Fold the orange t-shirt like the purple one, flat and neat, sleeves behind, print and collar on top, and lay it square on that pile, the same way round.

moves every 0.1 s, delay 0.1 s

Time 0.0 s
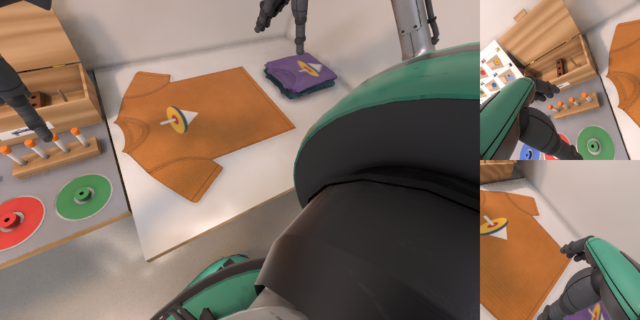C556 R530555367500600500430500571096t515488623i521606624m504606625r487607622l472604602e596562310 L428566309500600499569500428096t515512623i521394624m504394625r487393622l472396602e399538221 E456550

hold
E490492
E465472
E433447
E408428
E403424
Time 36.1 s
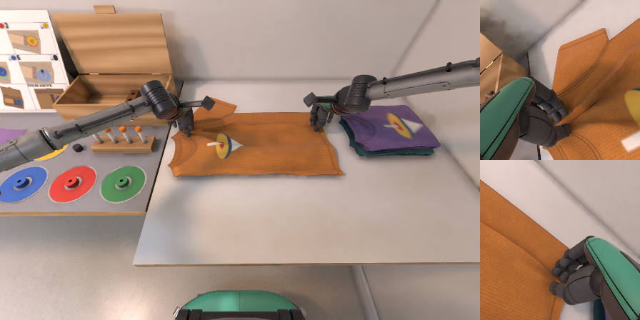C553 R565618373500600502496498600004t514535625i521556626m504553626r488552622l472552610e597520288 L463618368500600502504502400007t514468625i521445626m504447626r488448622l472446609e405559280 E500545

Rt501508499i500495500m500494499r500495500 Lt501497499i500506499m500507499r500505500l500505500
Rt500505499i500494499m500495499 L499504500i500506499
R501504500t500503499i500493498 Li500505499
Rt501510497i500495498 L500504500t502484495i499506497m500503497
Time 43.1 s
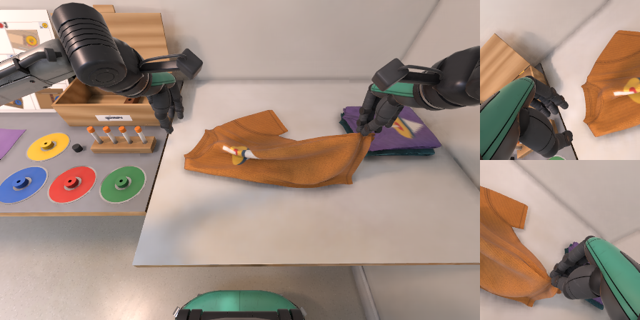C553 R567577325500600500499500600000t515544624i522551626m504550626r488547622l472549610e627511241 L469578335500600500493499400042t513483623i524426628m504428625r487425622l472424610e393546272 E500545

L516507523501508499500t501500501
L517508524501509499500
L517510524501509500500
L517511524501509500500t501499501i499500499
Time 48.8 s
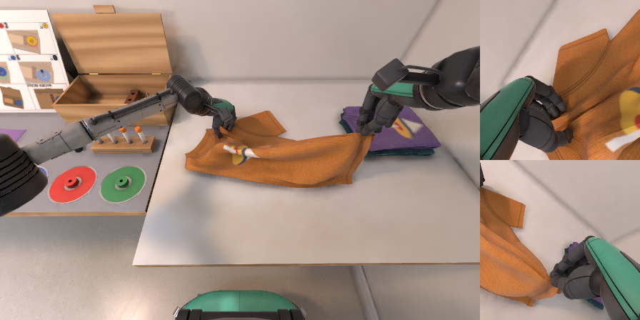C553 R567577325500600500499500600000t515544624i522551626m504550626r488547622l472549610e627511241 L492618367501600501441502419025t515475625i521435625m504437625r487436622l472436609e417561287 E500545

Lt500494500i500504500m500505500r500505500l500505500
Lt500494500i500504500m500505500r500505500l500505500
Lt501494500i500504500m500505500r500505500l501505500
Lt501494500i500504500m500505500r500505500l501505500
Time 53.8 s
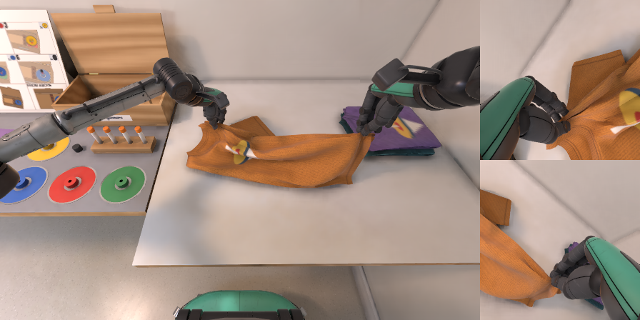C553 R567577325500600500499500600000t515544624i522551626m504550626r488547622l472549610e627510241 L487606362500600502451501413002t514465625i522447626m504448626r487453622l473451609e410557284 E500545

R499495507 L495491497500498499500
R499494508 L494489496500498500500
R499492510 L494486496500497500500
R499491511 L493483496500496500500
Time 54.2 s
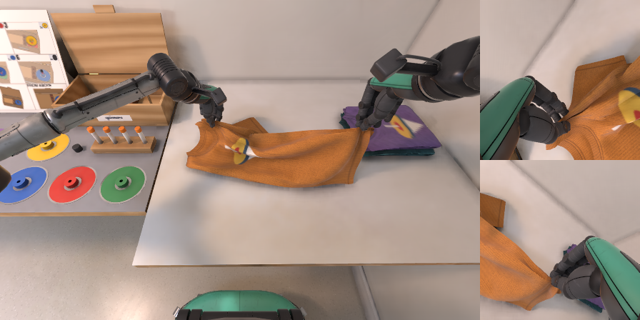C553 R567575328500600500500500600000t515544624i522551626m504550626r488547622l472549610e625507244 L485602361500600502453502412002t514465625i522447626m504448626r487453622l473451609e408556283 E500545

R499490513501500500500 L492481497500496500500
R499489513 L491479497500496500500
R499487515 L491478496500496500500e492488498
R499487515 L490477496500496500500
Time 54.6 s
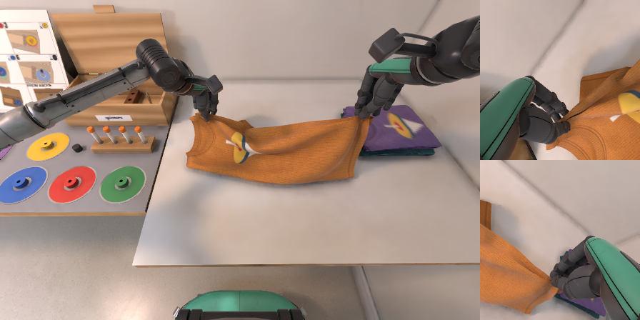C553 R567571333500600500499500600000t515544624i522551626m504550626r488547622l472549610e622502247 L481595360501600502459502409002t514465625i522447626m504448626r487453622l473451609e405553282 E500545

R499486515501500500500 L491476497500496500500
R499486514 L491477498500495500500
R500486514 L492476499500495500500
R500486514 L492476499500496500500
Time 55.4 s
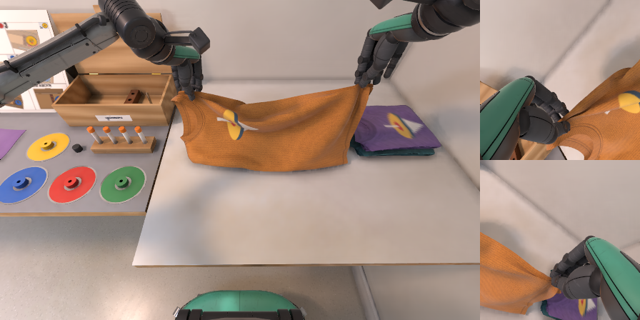C553 R566560346501600502500498600000t515544624i522551626m504550626r488547622l472549610e616496253 L475576359501600503471503404002t514465625i522447626m504448626r487453622l473451609e402546281 E500545

R500485513501500500500 L493475502500496500500
R500485513 L493476502500495500500
R499484513 L494475503500495500500
R499485513 L495476503500496500500e501486503
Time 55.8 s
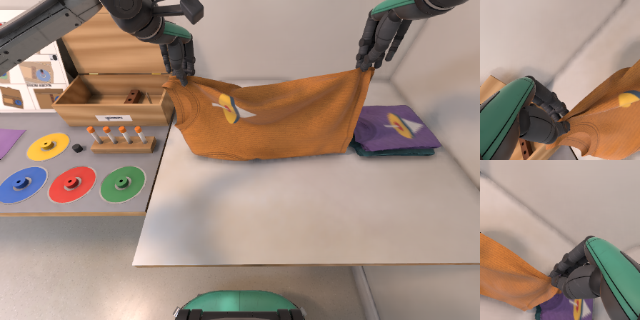C553 R566554351501600502500498600000t515544624i522551626m504550626r488547622l472549610e613494255 L472566360500600503477503403002t514465625i522447626m504448626r487453622l473451609e402542282 E500545

R500485513501500500500 L495476503500496500500e502487503
R500485512 L495476504501495500500e504489504
R500483512 L496474504501495500500e506490505
R500484512501500500500 L496476504500496500500e506489505
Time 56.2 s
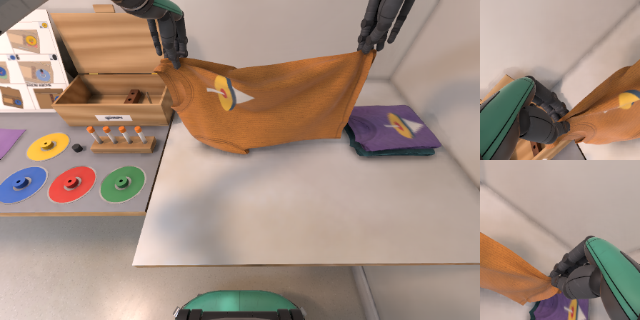C553 R566548356501600503500497600000t515544624i522551626m504550626r488547622l472549610e610492258 L470556361500600504483504402002t514465625i522447626m504448626r487453622l473451609e404537284 E500545

R500484512 L496476505500496500500m500507497
R499484511 L496476506500495500500
R500483511 L497475506501495500500
R500483511501500500500 L497475506501495500500
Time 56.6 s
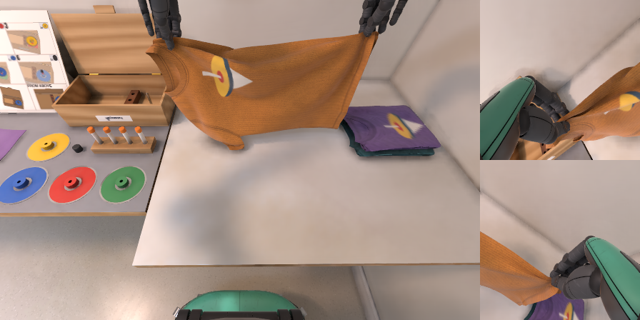C553 R566541361501600503500497600000t515544624i522551626m504550626r488547622l472549610e607491261 L468547363500600503489503401002t514464625i522447626m503448626r487452622l473451609e406533286 E500545

R500483511 L498476506501496500500
R500484510 L498477506500496500500
R500485509e496502507 L498479506500496500500
R500487507e498505507 L499481506500496500500
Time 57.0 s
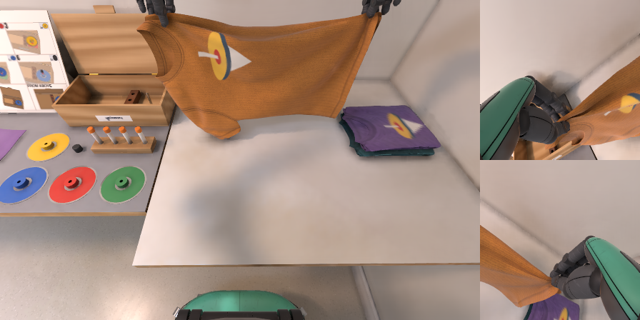C553 R566535366500600504500496600000t515544624i522551626m504550626r488547622l472549610e604490264 L467537366500600504495504400002t513464625i522447626m503448626r487452622l473451609e410528288 E500545

R500489506501500500500e499505506 L499484505501497500500
R500490505 L499486504501498500500
R500491504 L499488503501498500500
R499492503 L500490502500498500500
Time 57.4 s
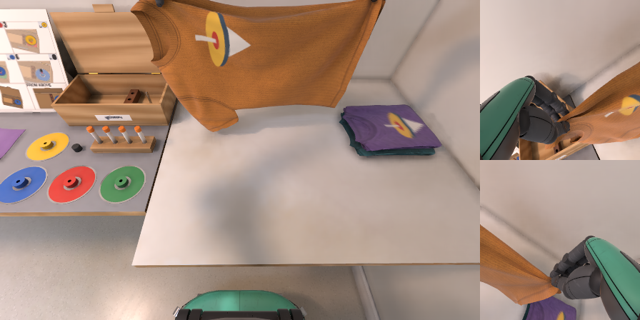C553 R566530368501600505500495600000t515544624i522551626m504550626r488547622l472549610e603491265 L467531368500600505499505400002t513464625i522447626m503448626r487452622l473451609e413525289 E500545

R500494503 L500493502
hold
hold
L500499500
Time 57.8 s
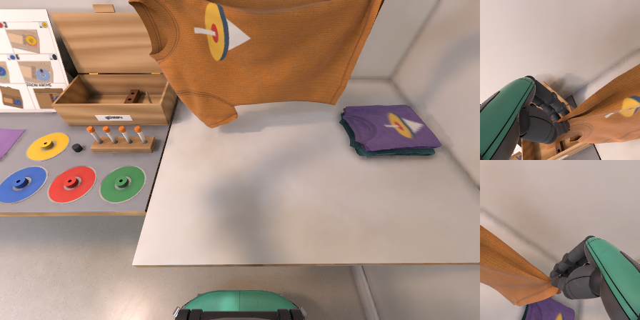C553 R566528369501600505500495600000t515544624i522551626m504550626r488547622l472549610e602490266 L467529369500600505501505400002t513464625i522447626m503448626r487452622l473451609e414524290 E500545

R500499499
hold
hold
hold
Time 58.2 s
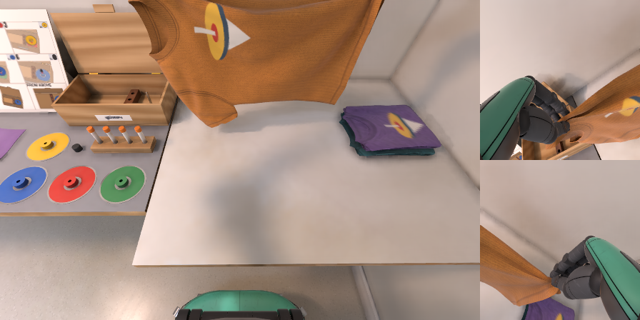C553 R566528369501600505500495600000t515544624i522551626m504550626r488547622l472549610e602490266 L467529369500600505501505400002t513464625i522447626m503448626r487452622l473451609e414524290 E500545

hold
L500499499
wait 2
R500502498 L500502498
R500505496 L499505496
R500508493499500500500 L499508493
R500509491 L498509490499500500500e489503494
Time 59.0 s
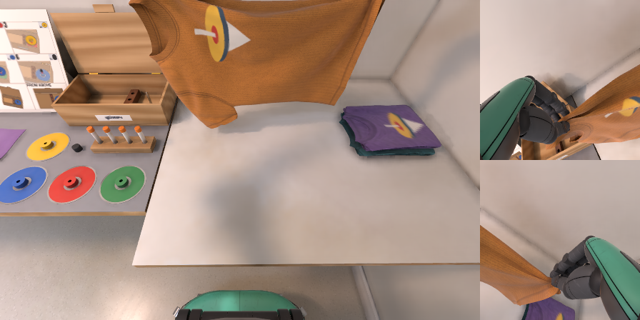C553 R566530368501600505500495600000t515544624i522551626m504550626r488547622l472549610e604491265 L467530368500600505501505400002t513464625i522447626m503448626r487452622l473451609e412525289 E500545

R500511487 L499511487
R500512485 L499512484
R500512484499500500500 L500512483499500500500
R500512483 L499512483
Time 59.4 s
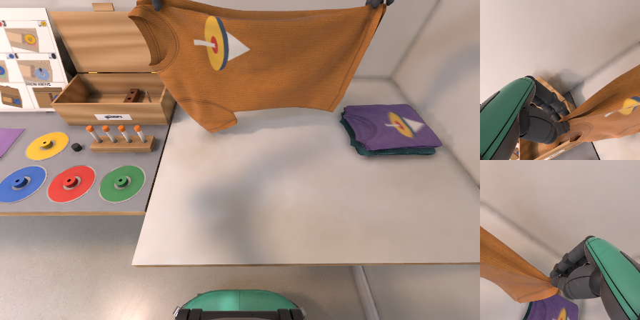C553 R566534363501600504500496600000t515544624i522551626m504550626r488547622l472549610e607492261 L466534362500600504501504400002t513464625i522447626m503448626r487452622l473451609e408527286 E500545

R500512483 L500512483
R500512483499500501500 L500512483498500500500
R500512483 L500511483
R501512483498500500500 L500512483
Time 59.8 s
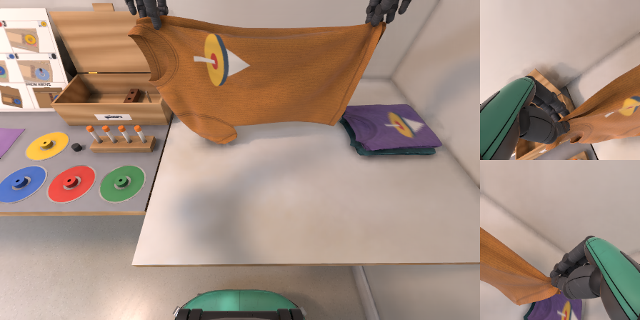C553 R566539356500600503500497600000t515544624i522551626m504550626r488547622l472549610e612493257 L466539356500600503501503400002t513464625i522447626m503448626r487452622l473451609e404530284 E500545

R501512483 L500512483499500500500
R500512484 L500512484
R500512484499500500500 L500513484
R500513484 L500512484499500500500
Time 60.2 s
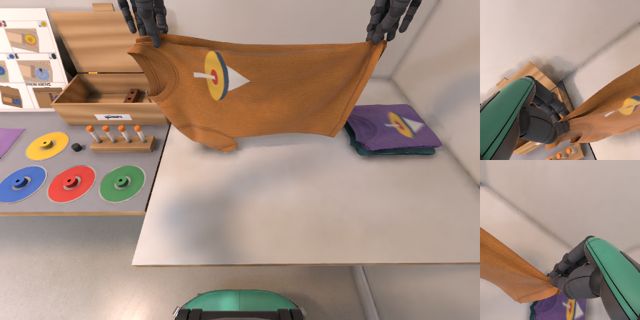C553 R566544349500600502500498600000t515544624i522551626m504550626r488547622l472549610e615495253 L466544349500600502501502400002t513464625i522447626m503448626r487452622l473451609e400533281 E500545

R500512486499500500500 L500512485
R500510488 L500510487498500500500
R501508491499500500500 L500508491
R500505493 L500505494
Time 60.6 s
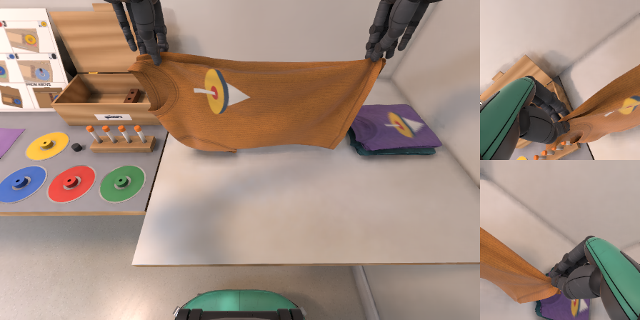C553 R566549344500600501500499600000t515544624i522551626m504550626r488547622l472549610e618498251 L466549343500600500501500400002t513464625i522447626m503448626r487452622l473451609e398534279 E500545

R500503496 L500502497
hold
hold
hold
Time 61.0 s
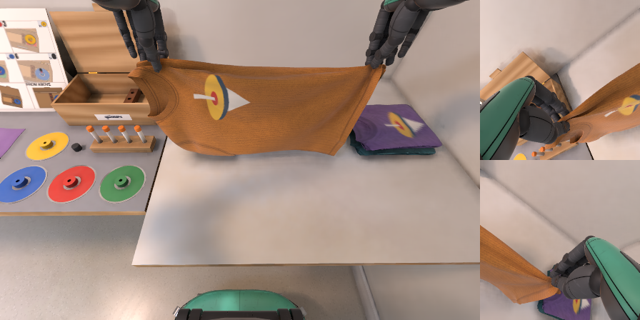C553 R566550343500600500500500600000t515544624i522551626m504550626r488547622l472549610e618498250 L466550342500600500501500400002t513464625i522447626m503448626r487452622l473451609e397535278 E500545

hold
hold
hold
hold
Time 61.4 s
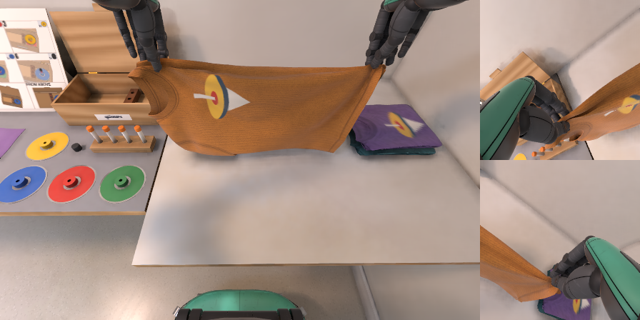C553 R566550343500600500500500600000t515544624i522551626m504550626r488547622l472549610e618498250 L466550342500600500501500400002t513464625i522447626m503448626r487452622l473451609e397535278 E500545

hold
hold
hold
hold
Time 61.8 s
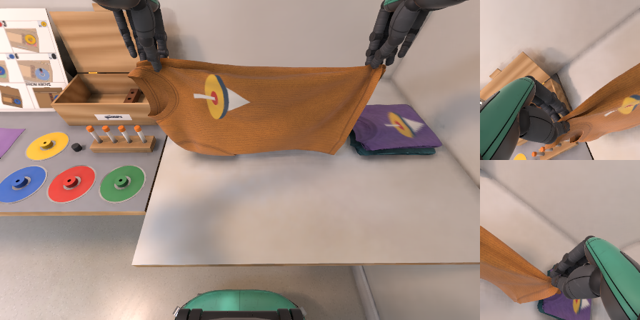C553 R566550343500600500500500600000t515544624i522551626m504550626r488547622l472549610e618498250 L466550342500600500501500400002t513464625i522447626m503448626r487452622l473451609e397535278 E500545

L500500499
hold
hold
hold
hold
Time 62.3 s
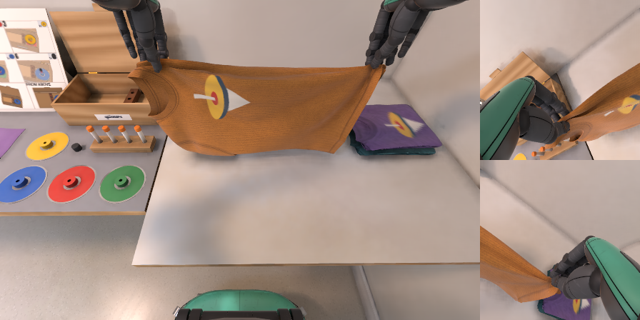C553 R566550343500600500500500600000t515544624i522551626m504550626r488547622l472549610e618498250 L466550342500600500501500400002t513464625i522447626m503448626r487452622l473451609e397535278 E500545

hold
R500501498 L500501498
R500504495 L500504495
R500507492 L500507492
R500509489 L500509489
R500511486 L500512487
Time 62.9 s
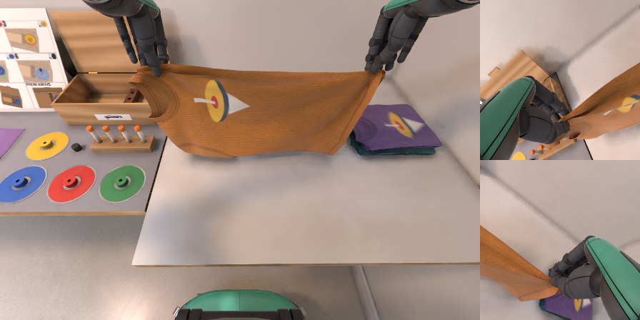C553 R566553340500600500500500600000t515544624i522551626m504550626r488547622l472549610e620500248 L466553339500600500501500400002t513464625i522447626m503448626r487452622l473451609e396536277 E500545

R500512485 L500513485
R501514484 L500514484e491502490
R501514484 L500514484
R500514484 L500514485
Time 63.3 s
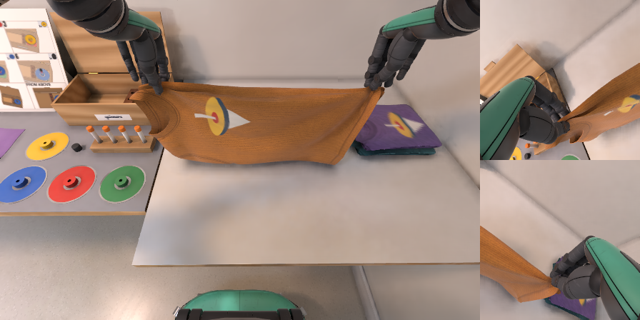C553 R566559334500600500500500600000t515544624i522551626m504550626r488547622l472549610e623504245 L466559333500600500501500400002t513464625i522447626m503448626r487452622l473451609e393538273 E500545

R500514485 L500515485
R500514485499500500500 L500515485
R500514485 L500514485
R500515485 L500514485
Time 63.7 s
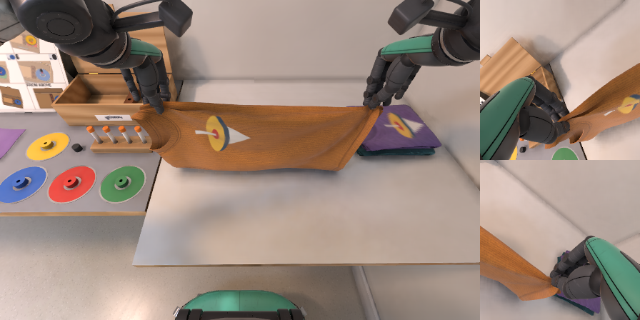C553 R566565328500600500500500600000t515544624i522551626m504550626r488547622l472549610e626510242 L466565327500600500501500400002t513464625i522447626m503448626r487452622l473451609e390540270 E500545

R500515485 L500515485
R500515485 L500515485
R501515486 L500515486
R501514488 L500514488
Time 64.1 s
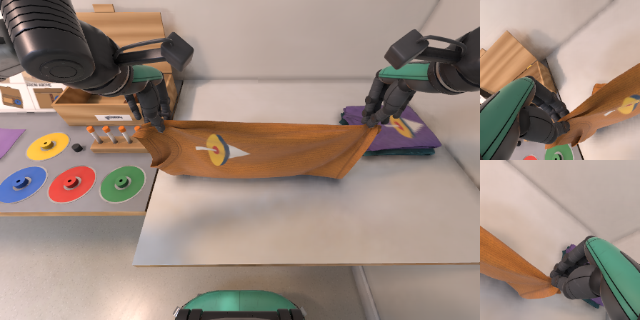C553 R566571322500600500499500600000t515544624i522551626m504550626r488547622l472549610e629517239 L466571321500600500501500400002t513464625i522447626m503448626r487452622l473451609e388541267 E500545

R500513489 L500513489
R500510492 L500509492
R500507494 L500506495
L500504497
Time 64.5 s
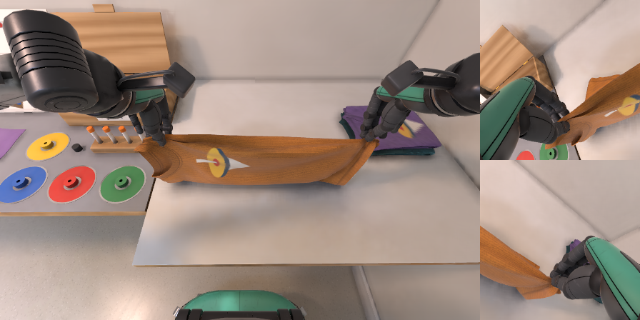C553 R566575318500600500499500600000t515544624i522551626m504550626r488547622l472549610e631523237 L466575318500600500501500400002t513464625i522447626m503448626r487452622l473451609e387543265 E500545

hold
hold
hold
hold
L500499500501500500500
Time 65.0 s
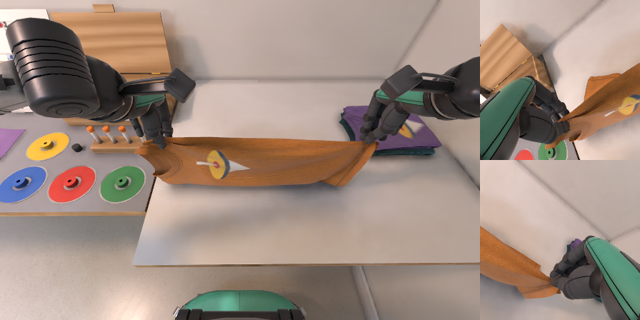C553 R566575318500600499499501600000t515544624i522551626m504550626r488547622l472549610e631524237 L466576317500600500501500400002t513464625i522447626m503448626r487452622l473451609e387543264 E500545

hold
hold
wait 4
R500501502 L500501502499500500500
R500503505499500500500 L500503505
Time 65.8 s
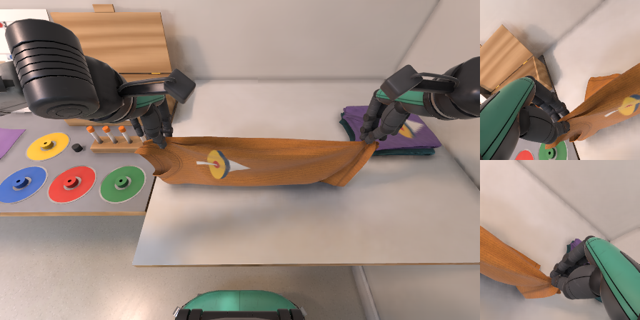C553 R566575318500600499499501600000t515544624i522551626m504550626r488547622l472549610e631523237 L466576318500600500501500400002t513464625i522447626m503448626r487452622l473451609e387543264 E500545

R500506509498500500500 L500505509498500500500
R500508513498500500500 L499507512498500500500
R500510515497500500500 L499510514497500499500
R500512517497500500500 L500512516497500499500
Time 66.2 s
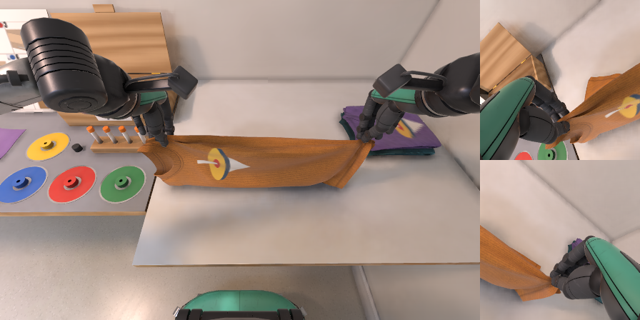C553 R566578322500600497499503600000t515544624i522551626m504550626r488547622l472549610e628515242 L466578321500600498501498400002t513464625i522447626m503448626r487452622l473451609e388544266 E500545

R499513517497500500500 L500513517496500500500
R499514518497500500500 L500513517497500500500
R500514517497500500500 L499514516497500500500e505502506
R500514517497500500500 L499515516497500500500
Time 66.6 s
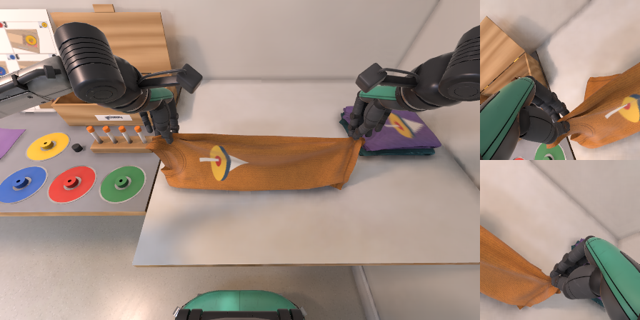C553 R566584329500600492500508600000t515544624i522551626m504550626r488547622l472549610e623507251 L466584328501600492501492400002t513464625i522447626m503448626r487452622l473451609e390546269 E500545

R500514516497500500500i497479489 L500514516496500500500
R500515516496500501500 L500515515496500500500
R500515517496500500500 L500515515497500500500
R500515517497500500500 L499515515497500500500m501507497
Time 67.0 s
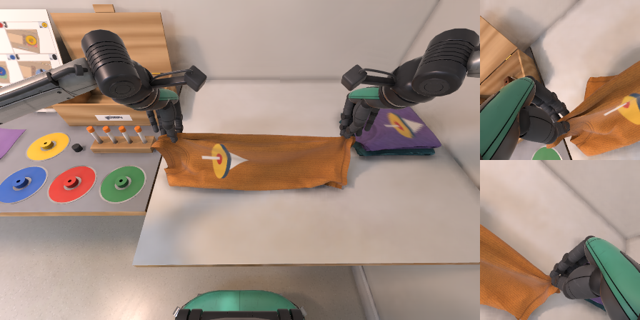C553 R566590335500599486499514599000t515544624i522552626m504550626r488547622l472549610e618505260 L466590334500599486501486401002t513465625i522447626m503448626r487453622l473451609e393548272 E500545

R499515516497500500500 L500515515497500500500
R500516515497500500500 L500515515497500500500
R500516515497500500500 L500515515497500500500
R500515515497500500500 L499515514496500500500i498511496
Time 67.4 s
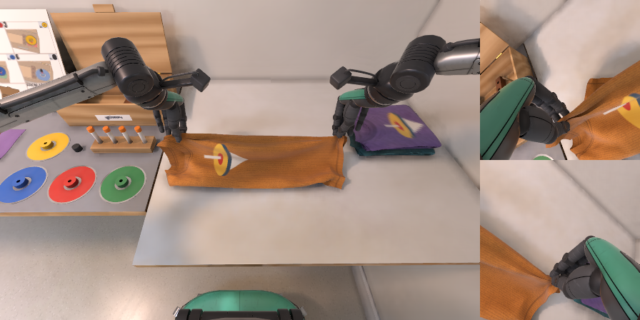C553 R566597342500598481500519598000t515544624i522552626m504550626r488547622l472549610e612506268 L466596340500598482500482402002t513465625i522447626m504448626r487453622l473451609e397551275 E500545

R500513514497500500500 L500514512497500500500
R500512511497500500500 L500512510498500500500
R500509508 L500508508498500500500m501507497
R500506506499500500500 L500505505
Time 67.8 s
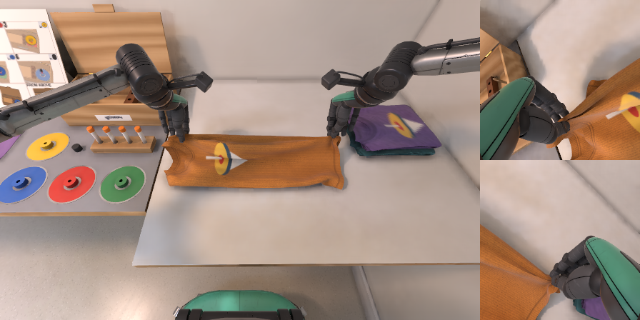C553 R566602347500597476499524597000t515544624i522552626m504550626r488547622l472549610e609508273 L466602345500597477500477403002t513465625i521448626m504449626r487453622l473451609e400552277 E500545

L500502503
L500501501t503479492
hold
hold
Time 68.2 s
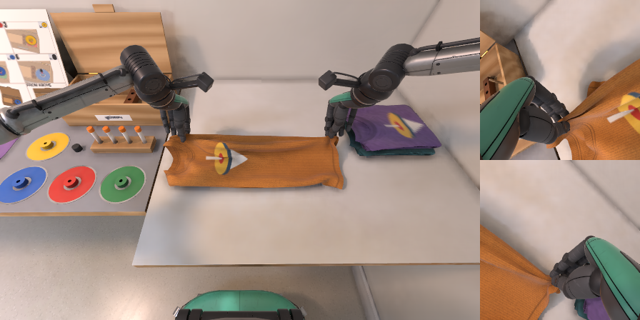C553 R566603348500597476499524597000t515544624i522552626m504550626r488547622l472549610e608509274 L466603346500597477500477403002t514465625i521448626m505449626r487453622l473451609e400553278 E500545

hold
R500501502 L500501501
R500503504499500500500 L500503503499500500500
R500506506 L500505506498500500500
R500508508498500500500 L499507508498500500500
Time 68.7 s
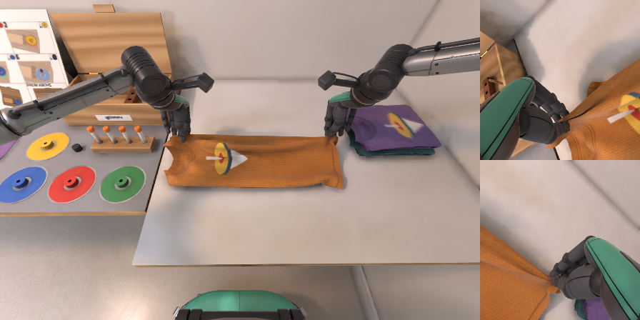C553 R566604349500597475499525597000t515544624i522552626m504550626r488547622l472549610e607509276 L466604347500597476500476403002t514465625i521448626m505449626r487453622l473451609e401553279 E500545

R500508510498500500500 L500508509498500500500
R501508511498500500500 L500508510498500500500
R501508511498500500500 L499508511498500500500
R500508510498500500500 L499508510498499500500
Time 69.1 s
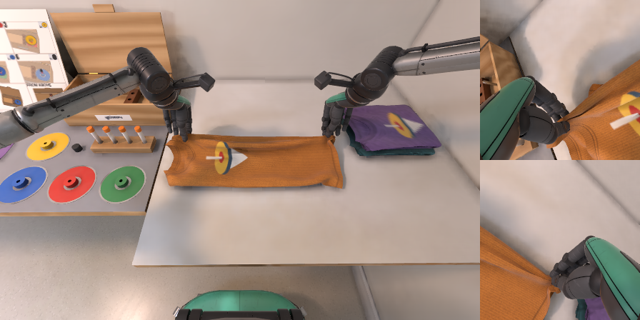C553 R566607353500596472499528596000t515544624i522552626m504550626r488547622l472549610e604512280 L466607351500596473500473404002t514465625i521448626m505449626r487453622l473451609e404554281 E500545

R500508510498500500500 L499508510498499500500e507499506
R501508510498500500500 L500507510498500500500
R500508511 L500506511498500500500
R500508510498500500500 L500506510498500500500
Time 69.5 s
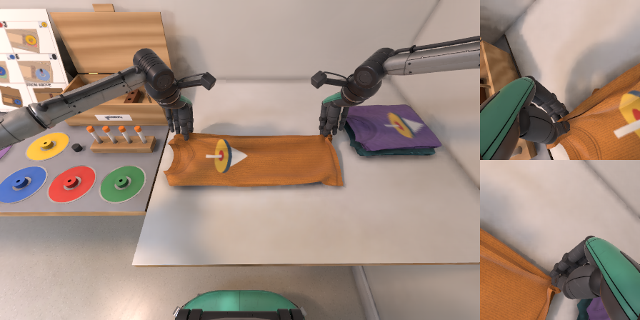C553 R566611357500595469499531595000t515544624i522552626m504550626r488547622l472549610e601516283 L466610355500595469501469405002t514465625i521448626m505449626r487453622l473451609e408554283 E500545

R501506508 L499505508
R500503505 L499503505499500500500
R500501502 L500501503
L500500501
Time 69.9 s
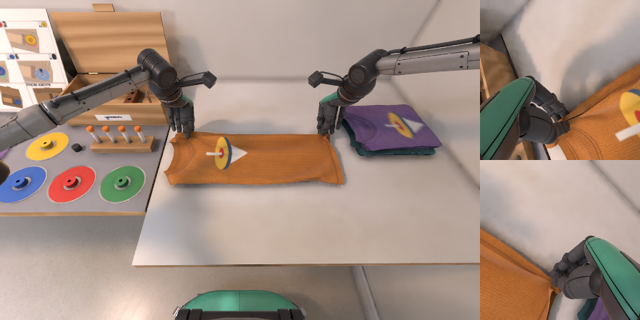C553 R566613360500595468499532595000t515544624i522552626m504550626r488547622l472549610e599518285 L466612357500594467501467406002t514465625i521448626m505449626r487453622l473451609e410555285 E500545

R501500500
hold
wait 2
R500500501499500500500t504533481i497479490 L500500501t503479493r500500499
R500500502t502520490i498490495m500497497r499507501l498506501 L500500502t503488496i500503498m499499498r499493500l498493501
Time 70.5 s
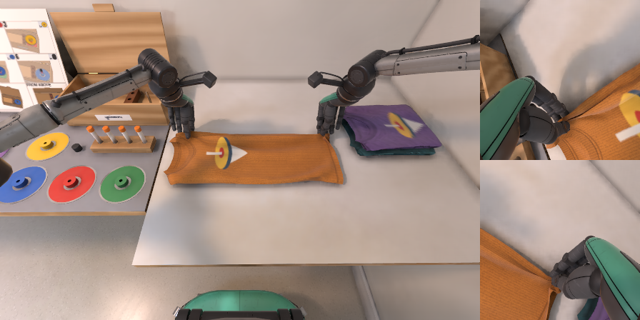C553 R566613360500595468499532595000t515544624i522552626m504550626r488547622l472549610e599519286 L466612358500595467501467405002t514465625i521448626m505449626r487453622l473451609e410555285 E500545

R500500503t500494499i499509500m499514500r499519501l498517501 L500500503t502506499i500483501m499485500r499481501l497483502
R499499503t500476502i501523500m500528502r499528500l499525501 L500499503t501518500i500478500m500480500r500474500l499476501
R499498503t500469501i499521499m500525500l501524499 L500498503t501522500i499478499m500477499r501481500l502477499
R500498503i499519499r501512499 L500498503t500516500m500486499r502491499l502485498
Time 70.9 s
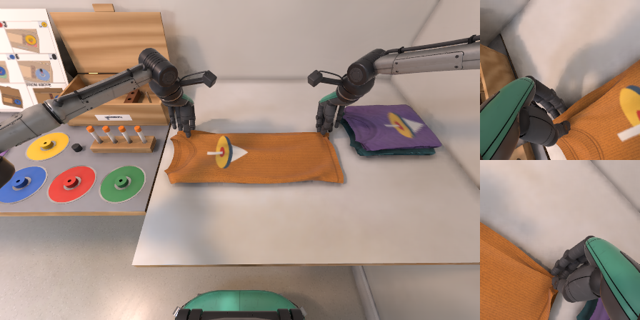C553 R566613361500594467499533594019t515533624i522566626m504569627r487569623l470569611e598519286 L465612359500594467501467406027t515474625i521431626m504433626r486432622l470432611e411555285 E500545

R500499504t500489499i499508499m500504498r501506499l502507498 L500498503r501493499l502492499
R500499504t500498500i500503500 L500498504t500501500
R500498504 L500498504
R500497504l500501500 L500497504
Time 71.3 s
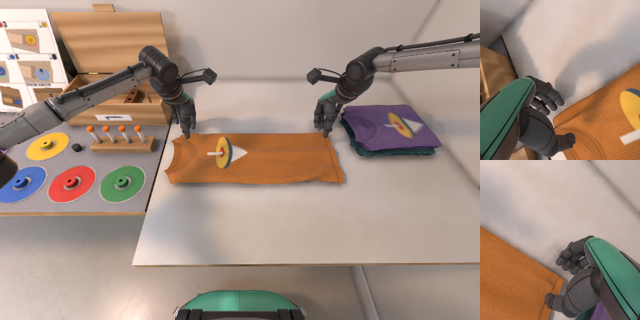C553 R566613363500594467499533594047t515516624i521578625m504577625r488578621l473579609e597520287 L465612361500594467501467406047t515484624i520423625m504423625r488423621l473420610e412554286 E500545

R500496505i500499500 L500496505
R500495505 L500495506i501500500
R500493504502500500500 L500494504501501500500
R499490501503501500500 L500493503503503499500
